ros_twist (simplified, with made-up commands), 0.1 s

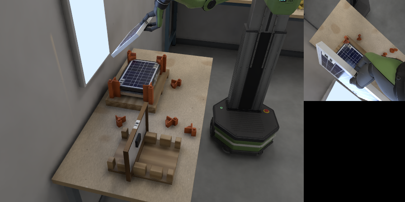R 434 -749 404, -5 -87 -49, 0 50 -87, 0, tips 15 35 124, 21 50 125, 5 48 122, -13 46 122. Base. Camera 1695 -551 972, -76 -10 -64, -12 99 0

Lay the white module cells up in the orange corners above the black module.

twist: {linear: {x: 0.001, y: -0.008, z: -0.118}, angular: {x: 0.00, y: 0.00, z: 0.00}}
gripper: {position: 0.000}
thumb: {thumb_x: 0.000, thumb_y: 0.000, thumb_z: 0.000}
index: {index_x: 0.000, index_y: 0.000, index_z: 0.000}
middle: {middle_x: 0.000, middle_y: 0.000, middle_z: 0.000}
ring: {ring_x: 0.000, ring_y: 0.000, ring_z: 0.000}
cmd_vel: {linear: {x: 0.000, y: 0.000}, angular: {z: 0.00}}
